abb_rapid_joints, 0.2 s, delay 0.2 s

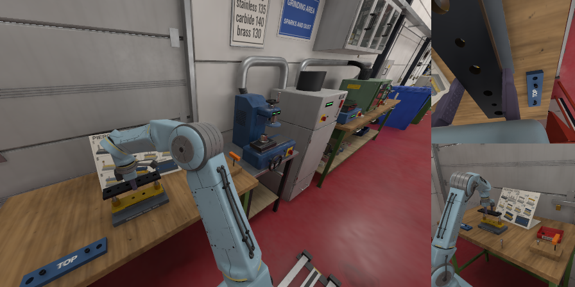R joints 3 27 32 87 -39 83 -82, 552 167 159, 0 0 -100, -100 0 0, 54. Torso joints 450. Base. Camera 16 134 586, 73 -49 -48, -56 -83 0
MoveAbsJ [2.8,27.4,32.1,87.0,-39.1,82.9,-82.0], vmax, fine, tool0;
g_MoveTo 53.6;
Set_torso [450.3];
Set_base [0.0,0.0,0.0];

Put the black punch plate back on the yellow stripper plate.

MoveAbsJ [2.1,29.9,31.4,83.8,-40.4,83.3,-82.5], vmax, fine, tool0;
g_MoveTo 43.9;
Set_base [0.0,0.1,0.0];
